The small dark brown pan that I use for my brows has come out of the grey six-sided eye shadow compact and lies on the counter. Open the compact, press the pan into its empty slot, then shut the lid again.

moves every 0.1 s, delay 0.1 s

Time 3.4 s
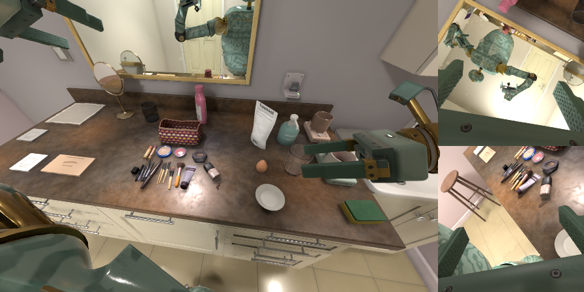C544 R539554298417548529549539578110e611575233 L428512349536547581407530524110e377551293

hold
R497502502500500499500 L502502500501502501500
R494505507500500497480 L504506500503504504496
R487511516501501494500 L509514500506509508500
R479517525501501492480 L515522500508515513495
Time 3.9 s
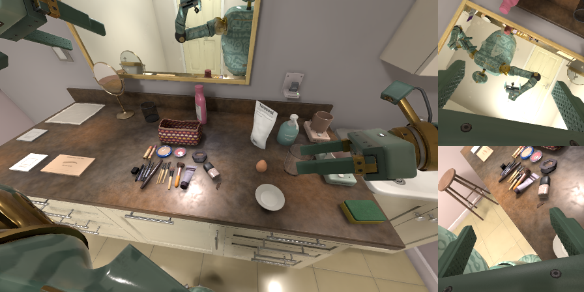C544 R538556300418550529551537578090e610574235 L429514349537546581407525528106e377552293

R472523533501502489500 L520529501511520517500
R468527538501502486480 L523535501513523520496
R466528541502502485500 L524537500514525521500
R465528542502502485480 L524537499515525521496
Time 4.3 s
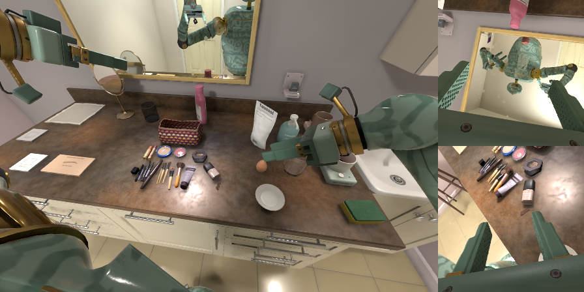C544 R526566314428563531557527577050e604571246 L438527350548544576417495556097e379564290

R465529542502502485500e464488535 L525537499515525521500
R466529541502502485480e460488533 L525538499514525521496
R467528541503503485500 L524538499514525522500
R467528540503503486490 L523538499515525522496
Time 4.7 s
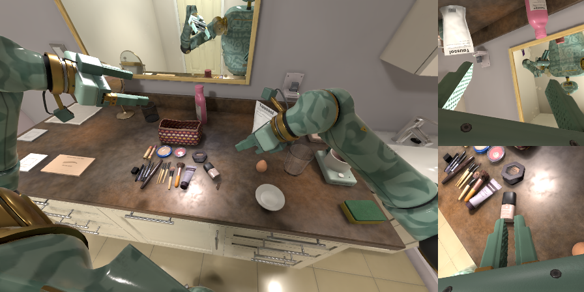C544 R512578331443575534563513576010e589565261 L448543350560546565448460576089e381574285

R470528536502502488500 L522538499514525521500
R475527530502502491500 L521536499513524520496
R480526522501501494500 L522536499513524520500
R485524515501501496500 L522537499514524521496
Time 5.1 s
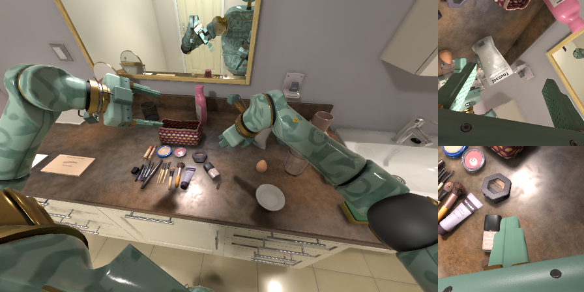C544 R500589345456582537566502575000e572560271 L457559349566554553492435576081e380575281

R490519510 L522538500514524521500
R494513506 L522539500514525522495
R497506503 L521539500514523520500
R499502500 L519539501512520518500
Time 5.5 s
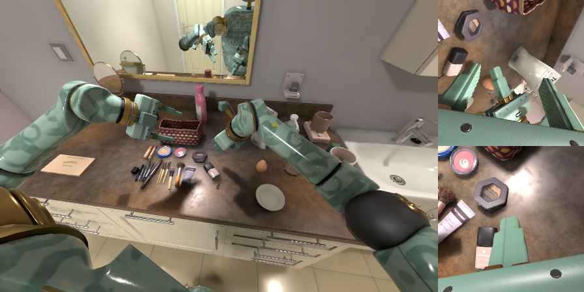C544 R496596349458583537567500575000e563561272 L467575349565564541538426556072e378568285

L516537503509515514500
L514535504506510509500
L512533505503505505500e505492514
L510529505501502502500e506503510
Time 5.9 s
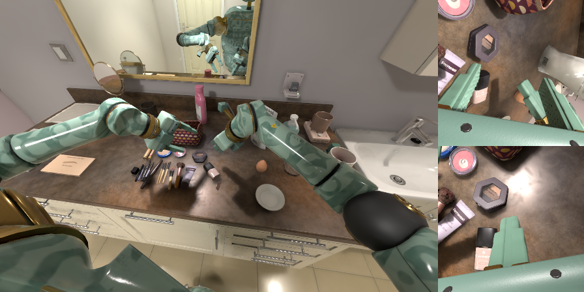C544 R496597349458583537567500575000e563562272 L473591351561570537560429537072e378559292

L507522505e506507507
L504514503
R500499500 L502507501
hold
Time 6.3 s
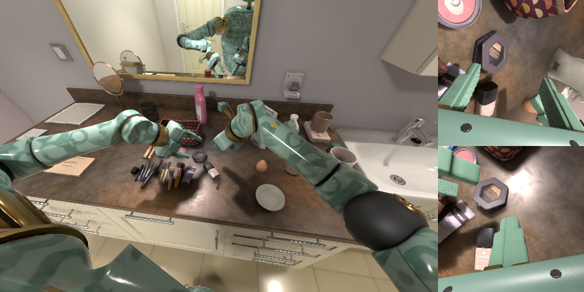C544 R496597349458583537567500575000e563562272 L476599352560571537561429537072e380561295

hold
L500499500
hold
L500500500
L501504502499500501500
L502508504498501503500
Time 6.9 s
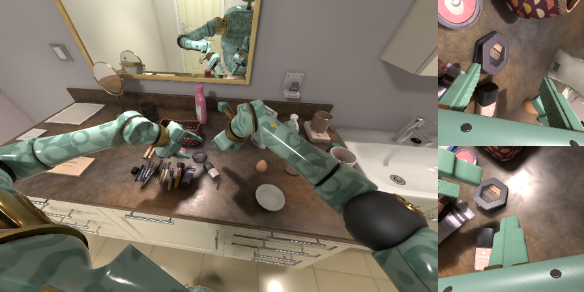C544 R496597349458583537567500575000e563562272 L476600352560571537561430537072e381561295

L504513506497501505500
L505515506497501505500
L503513504
L501509502499500502500
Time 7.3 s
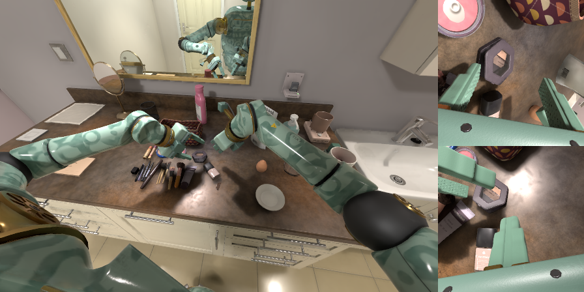C544 R496597349458583537567500575000e563562272 L478606355556576533565435539072e385566299

L500505500500500501500
hold
hold
hold
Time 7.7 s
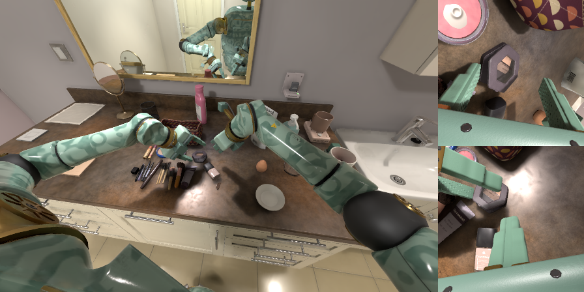C544 R496597349458583537567500575000e563562272 L478608355555577533566436539072e386567299

L500499499
hold
L500500499
L500501500
L500503500
L500503500
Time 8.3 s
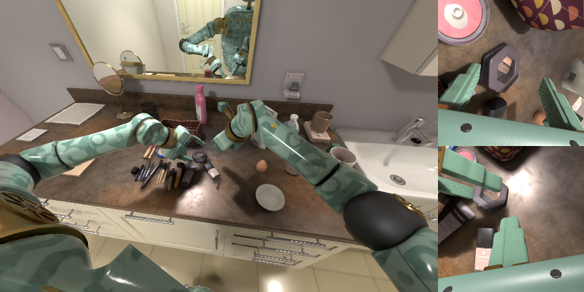C544 R496597349458583537567500575000e563562272 L478608355555577533566436539072e386567299

L500503499
L500502499
L500503499
L500499499
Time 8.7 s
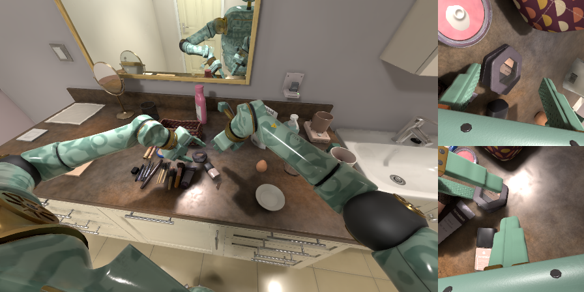C544 R496597350458583537567500575000e563562272 L478609355555576533566436539072e386568299

hold
hold
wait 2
L500500500
hold
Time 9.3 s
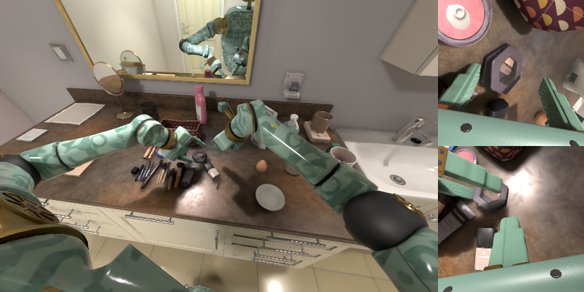C544 R496597349458583537567500575000e563562272 L478609355555577533566436539072e386568299

L502499501
L505499503
L508499505
L511499505
L513498507
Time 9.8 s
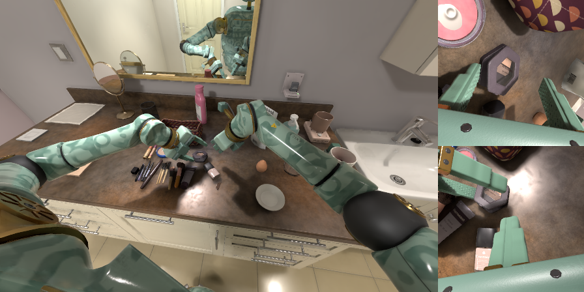C544 R496597349458583537567500575000e563562272 L479609356555577533566436539072e388570300

L514499507
L513499507
L511500506
L509500505
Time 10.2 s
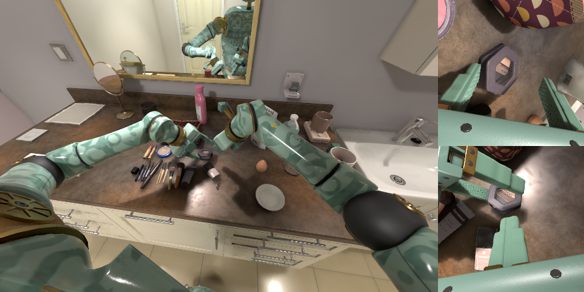C544 R496597349458583537567500575000e563562272 L485609359555577533566436539072e393574304

hold
L498499498
L494497495501499497500
L496493493504496490500
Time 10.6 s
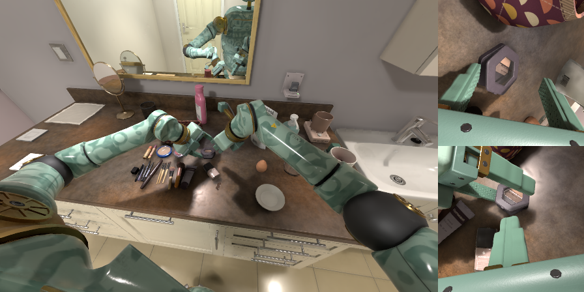C544 R496597349458583537567500575000e563562272 L486609360555576533566436539072e394574304

L499492492506494485500
L501492492506493483500
L501493494505494486500
L500496497503496492500
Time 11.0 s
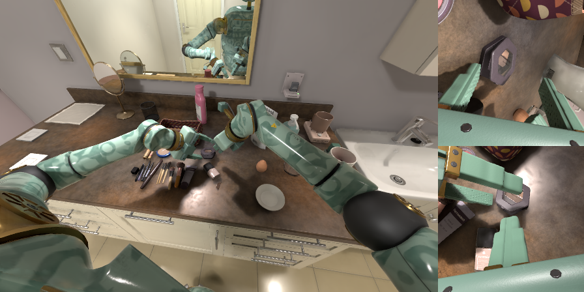C544 R496597349458583537567500575000e563562272 L486606358565563542551423538072e389576296

hold
hold
hold
R499505499
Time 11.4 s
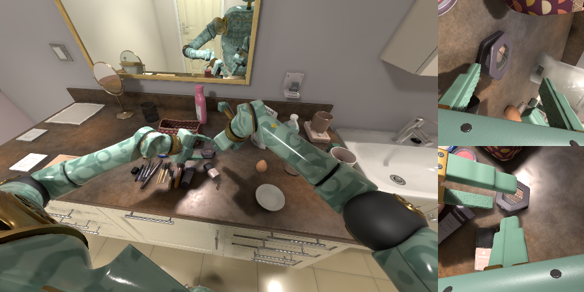C544 R496597349458583537567500575000e563562272 L486605357568558545544418538072e388579293

R498512499
R496520499501500501500
R495524500
R495525500
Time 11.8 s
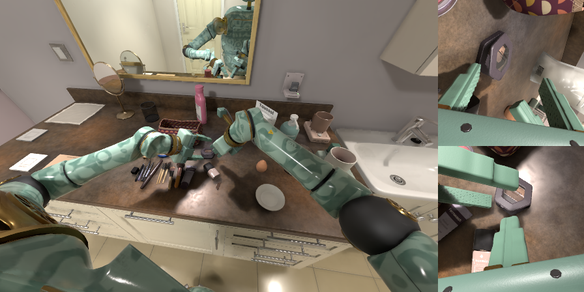C544 R495603349458582538567500575000e562564271 L486605357568558545544419538072e388579293

R495522501500499500500
R494516502e492503500
R494511503e492499501
R495508504e492498501 L501499500
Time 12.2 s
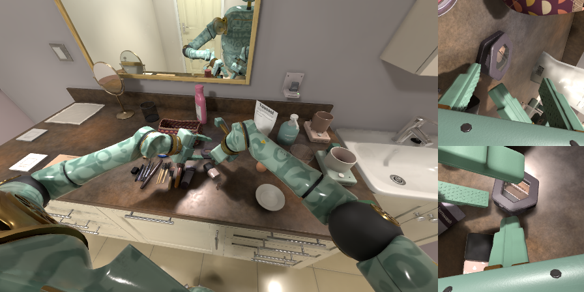C544 R492611350457582537566500575000e558568271 L486605357568558545544419538072e388579293

R496506504
R498504502 L503500500
R499503501 L505500501500499500500
L506500501
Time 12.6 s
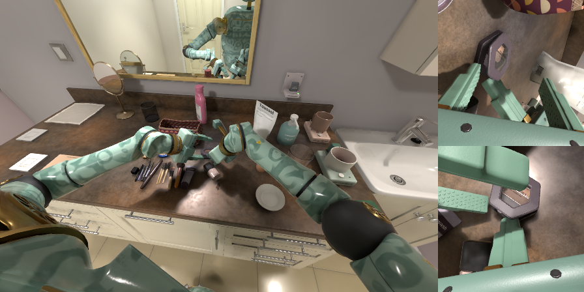C544 R491613352457582537566500575000e555567271 L487605357568558545544418538072e389579293

L506500501
L505499501500499501500
L504499501
hold
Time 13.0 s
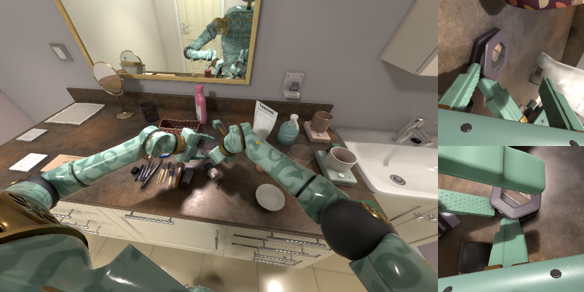C544 R491614352457582538566500575000e555568271 L489605358567558546544419539072e391581294

hold
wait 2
R500501499 L501500500
R500502499
L501499501
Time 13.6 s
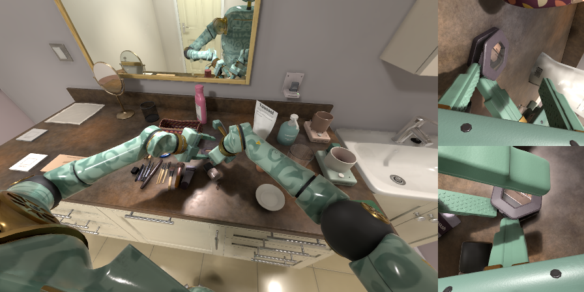C544 R491614352457582538566500575000e555568271 L490605358567558546544419539072e392581295

R500503500500500500500
hold
R500503500
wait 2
L501498500
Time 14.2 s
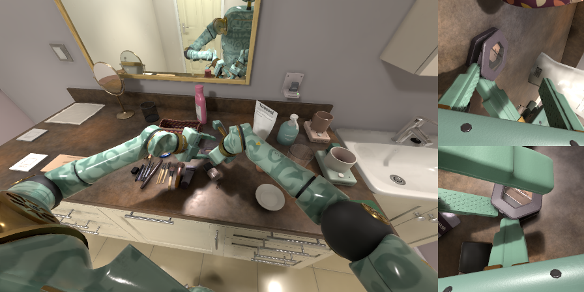C544 R491614352457582538566500575000e555568271 L490605358567558546544419539072e392582295

L501496501499499499500
L501493502498498498500
L500491504496496497500
L499489507493494495500
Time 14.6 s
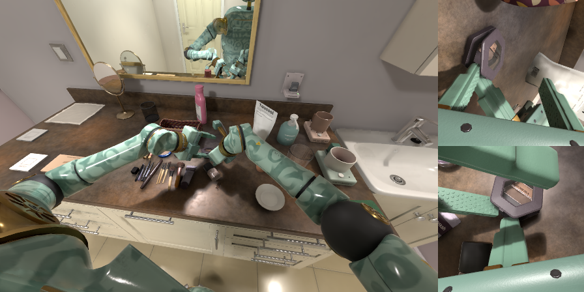C544 R491614352457582538566500575000e555568271 L490603359567558547541419542072e393582296

L497489509491493494500e505504502
L497489511491492494500
L497490513491492495500
L499492515492495498500
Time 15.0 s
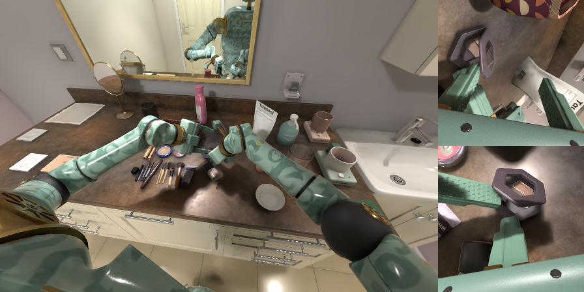C544 R491614352457582538566500575000e555568271 L489599363566559546530422555072e394583297

L501494517494497501500
L502496518496499504500
L503497518496500505500
L502498516497500505500
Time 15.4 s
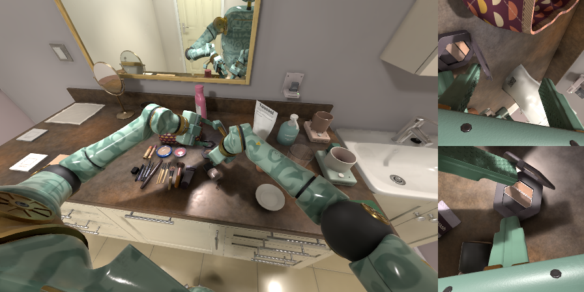C544 R491614352457582538566500575000e555568271 L490597371563565543530429563072e400580305

L501499512498500504500
L500500506
hold
L500500500
